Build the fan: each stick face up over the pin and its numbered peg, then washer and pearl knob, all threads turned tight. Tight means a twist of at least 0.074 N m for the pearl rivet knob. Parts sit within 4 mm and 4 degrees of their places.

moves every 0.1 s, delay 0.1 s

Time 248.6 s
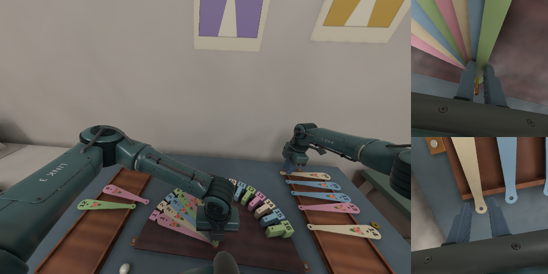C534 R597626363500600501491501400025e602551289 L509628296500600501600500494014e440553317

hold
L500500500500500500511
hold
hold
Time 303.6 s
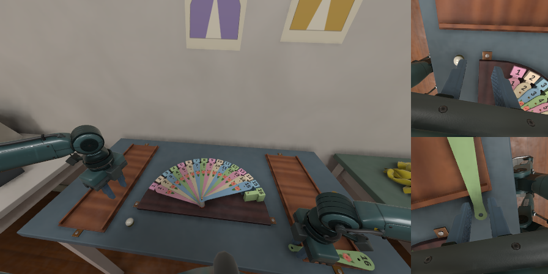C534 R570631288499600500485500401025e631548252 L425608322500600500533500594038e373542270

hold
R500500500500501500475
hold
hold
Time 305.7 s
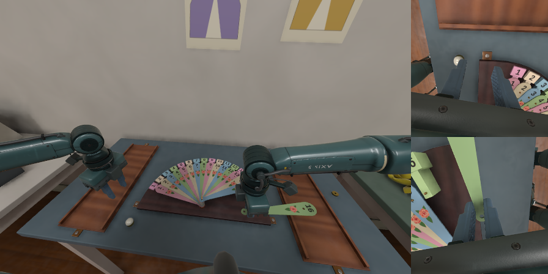C534 R533612307510600501501501400014e602539289 L426608322500600500533500594038e373542270

R456500522500494497500
R457500522500494497500
R458501521500494497500
R462504519500495497500
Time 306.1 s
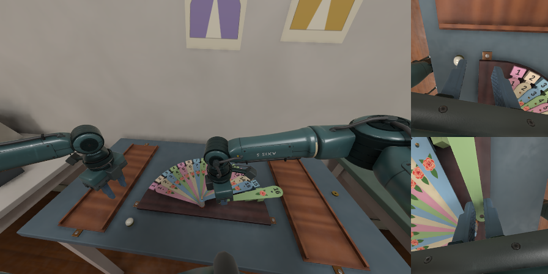C534 R514612317515599502510500400014e580539300 L425608322500600500533500594038e373542270

R467507516500496498500
R479510511500497499500
R491511506
R498507502501500500500
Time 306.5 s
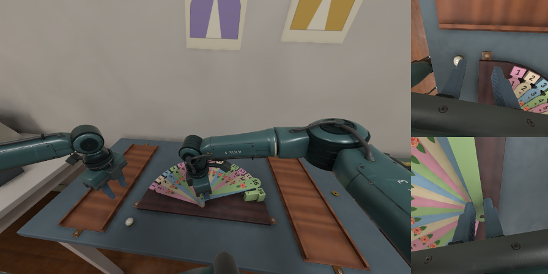C534 R501615323518598502515499401014e563542303 L426608322500600500533500594038e373542270

hold
R500500500
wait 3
R501501501
R501503501
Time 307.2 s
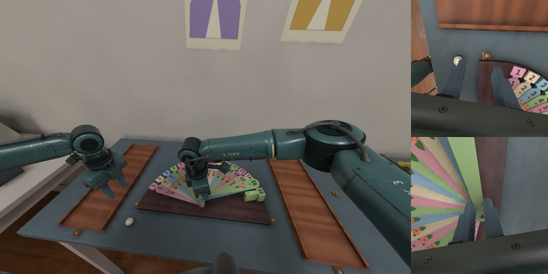C534 R501616323518598503515500401014e562543303 L425608322500600500533500594038e373542270

R500506500
R499508500
R499508500
R500508500
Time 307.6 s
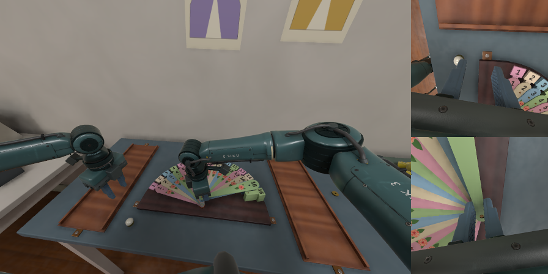C534 R501619323518598503515500401014e562545303 L425608322500600500533500594038e373542270

R500505500
hold
hold
R500501500499500505500
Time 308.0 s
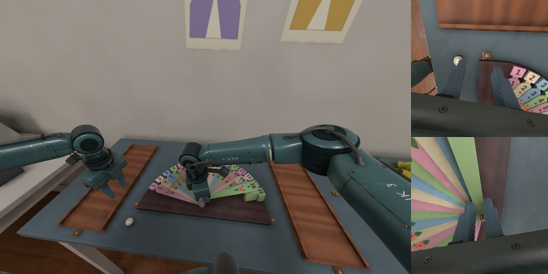C534 R501621323518598503515500401014e562546303 L425608322500600500533500594038e373542270

R500503500498500510500
R500503500498500511500
R500502500499500509500
R500502500499500506500
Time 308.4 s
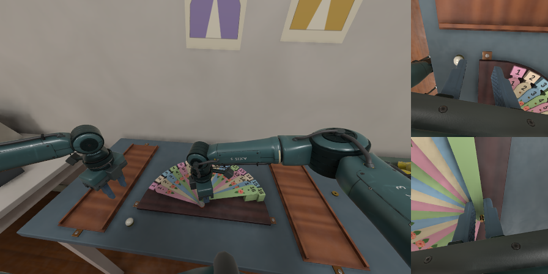C534 R501622323506600501515500401014e568548303 L425608322500600500533500594038e373542270

R500501500499500504500
hold
hold
hold
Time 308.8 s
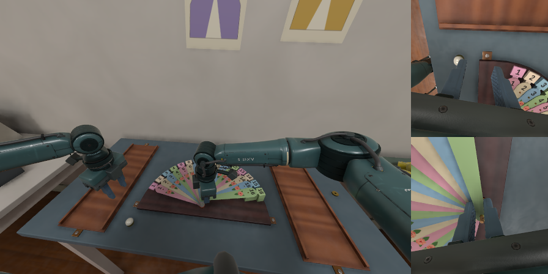C534 R501622323499600499515500401014e572549302 L425608322500600500533500594038e373542270

hold
hold
hold
R500500500500500500524
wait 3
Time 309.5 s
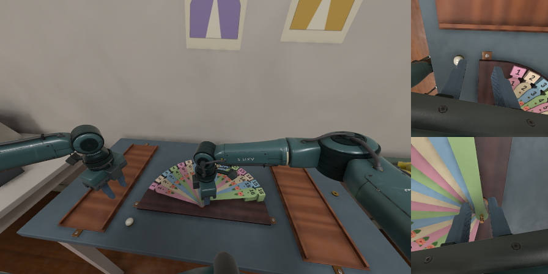C534 R501622323499600500515500401030e572549302 L425608322500600500533500594038e373542270

hold
hold
R500495500
R501484500
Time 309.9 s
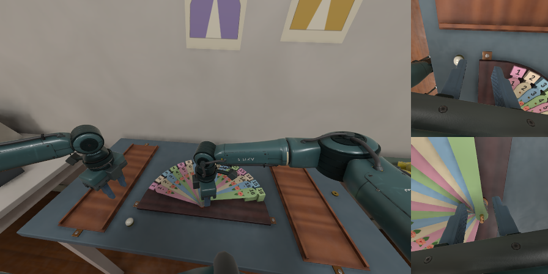C534 R501622323499600499515500401038e572549302 L425608322500600500533500594038e373542270

R511478501
R528478503
R542483505
R548491505500500500500
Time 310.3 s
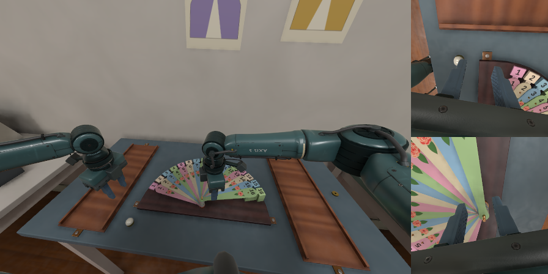C534 R509613324499600500515500401038e578544301 L426608322500600500533500594038e373542270

R550497505
R550500505
R551500505e536496480
R551500505e533495479
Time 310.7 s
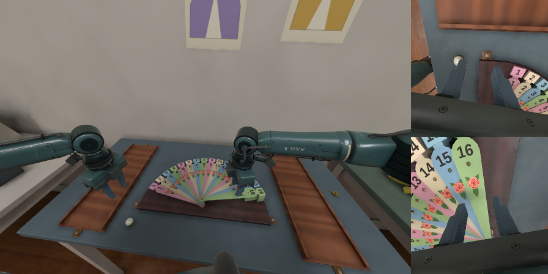C534 R531612326499600500515500401038e596543293 L425608322500600500533500594038e373542270

R550500505
R550501505
R550500505
R550500505
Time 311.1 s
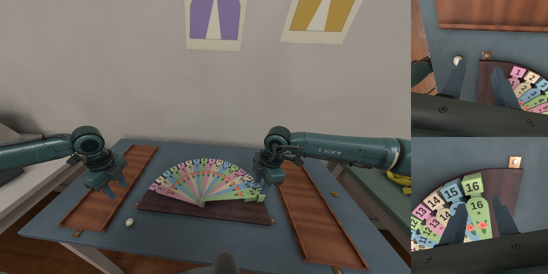C534 R554612329499600500515500401038e611542283 L425609322500600500533500594038e373542270

R550500505
R550500505
R551500505
R550500505
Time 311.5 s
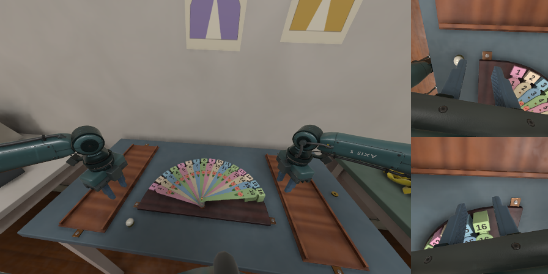C534 R576612331499600500515501401038e620543272 L425609322500600500533500594038e373542270

R550500505
R550500505e509499485
R550501505e507497487
R550500505
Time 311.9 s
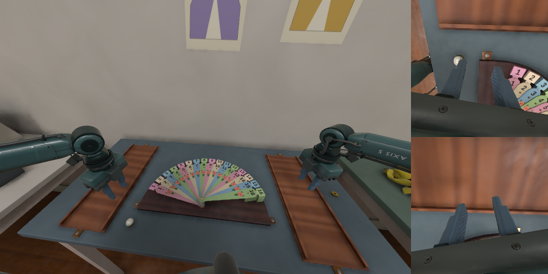C534 R599612334499600501515501401038e626543264 L425609322500600500533500594038e373542270

R550500505500499499500
R549500505
R549503505
R549507505500500500500
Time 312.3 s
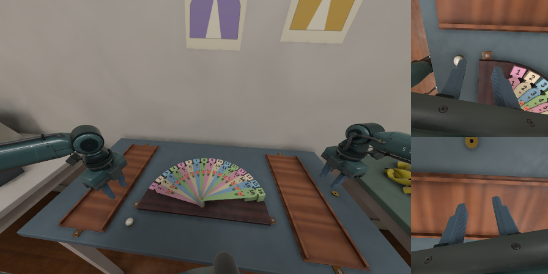C534 R621612336499600501516501401038e627543261 L425608322500600500533500594038e373542270

R543516504
R533529503
R520537502
R508540501
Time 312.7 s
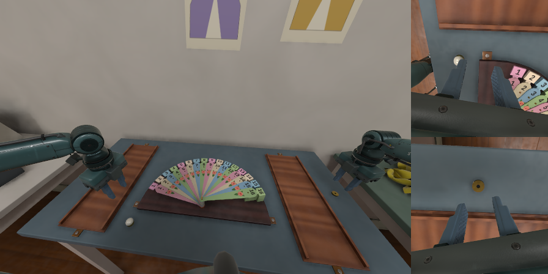C534 R638621338499600501516501401038e626548264 L425608322500600500533500594038e373542270

R502535501
R500525500
R499514500
hold
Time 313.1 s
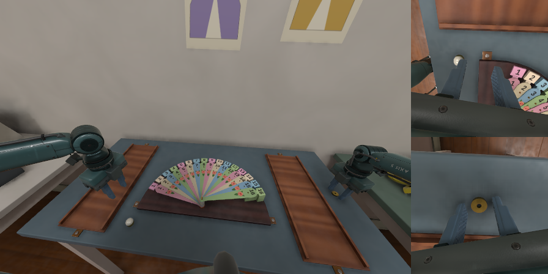C534 R640635338499600501516501401038e623555268 L425608322500600500533500594038e373542270

hold
hold
R500500500
R500500500500500500462
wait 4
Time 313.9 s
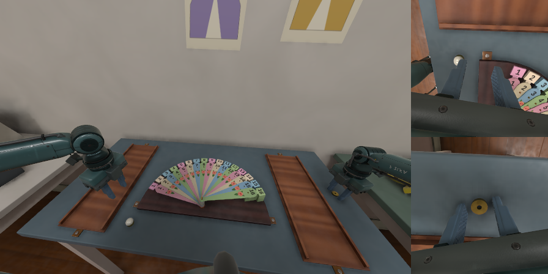C534 R639635338500600501516501401038e622555268 L425608322500600500533500594038e373542270

hold
hold
hold
hold
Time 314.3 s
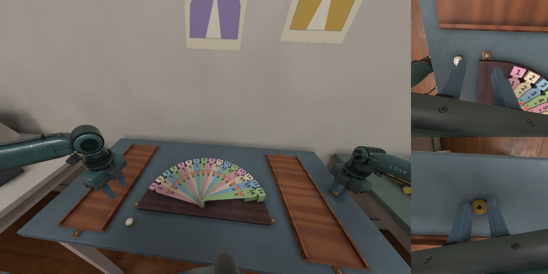C534 R639635338500600501516501401022e622555268 L425608322500600500533500594038e373542270

hold
R500498500
R500489500
R499477500
R493463500
R485456499e509476488
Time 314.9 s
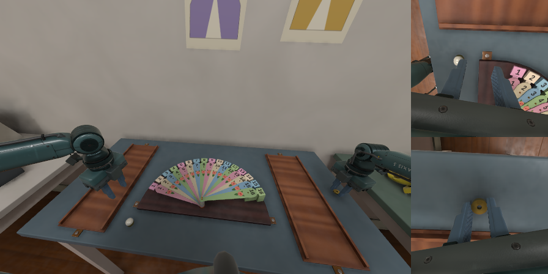C534 R639630338500600501516501401022e624553267 L425608322500600500533500594038e373542270

R472461497 Le500500500
R461471495
R453483495
R449494495
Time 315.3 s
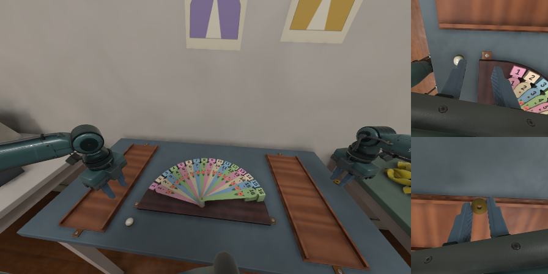C534 R627613337500600501516501401022e627543262 L425608323500600500533500594038e373542270

R447499496
R448500495
R448500495
R447500495
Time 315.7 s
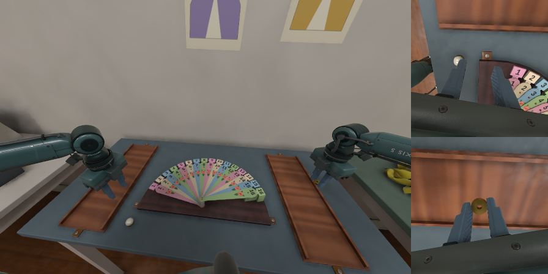C534 R604612334500600501516501401022e627542263 L425608322500600500533500594038e373542270

R447500495500499500500
R447500495
R447500495
R447500495
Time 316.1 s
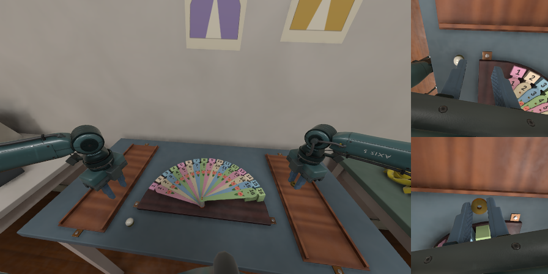C534 R581612332500600501517501401022e622542270 L425608322500600500533500594038e373542270

R448500495
R447500494e478498524
R447500494e473496526
R447500495
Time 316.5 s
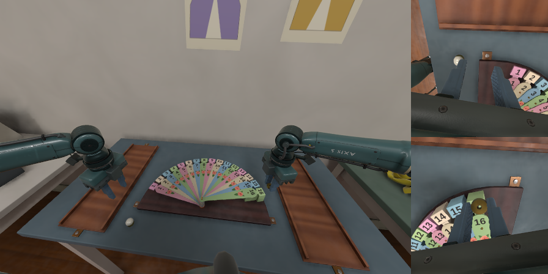C534 R557612329500600500517500401022e613542280 L425608322500600500533500594038e373542270

R447500495
R448499495
R448500495
R447500494
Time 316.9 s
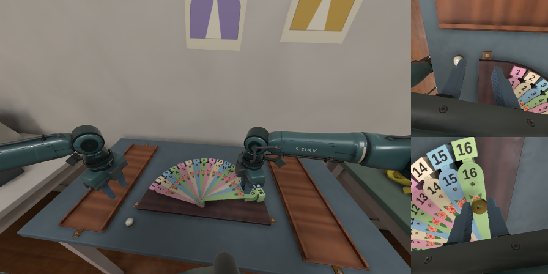C534 R534612327500600500517500401022e599542292 L425608322500600500533500594038e373542270

R447500494
R448501495
R452504495
R458506495500499501500e464503508
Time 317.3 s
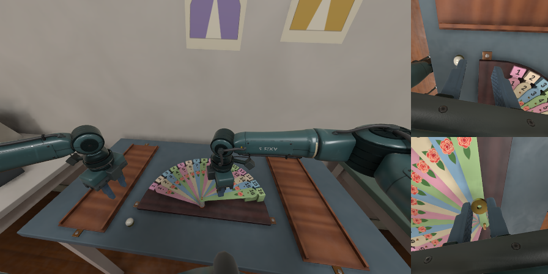C534 R510612324500600500517500401022e581544300 L425608322500600500533500594038e373542270

R472509497
R486511499
R495508500
hold
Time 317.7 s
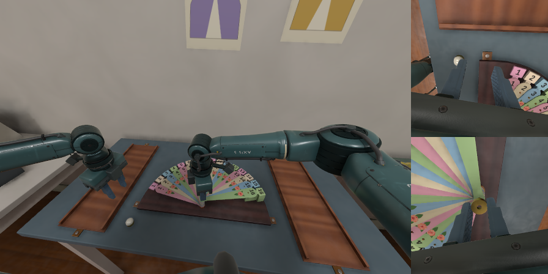C534 R497616322500600499518500402022e569546303 L426608322500600500533500594038e373542270

hold
hold
R500501500504500501500
R500502500508500501500
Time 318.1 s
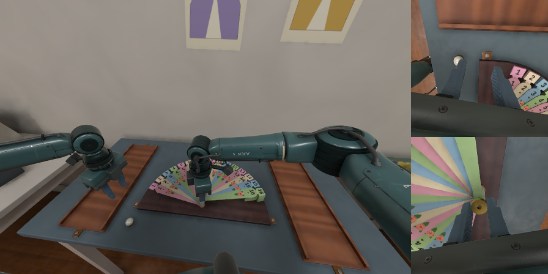C534 R497617322499600500517501402022e568546303 L425608322500600500533500594038e373542270

R501504500506500501500
R500508500
R500510499
R500508499499500500500
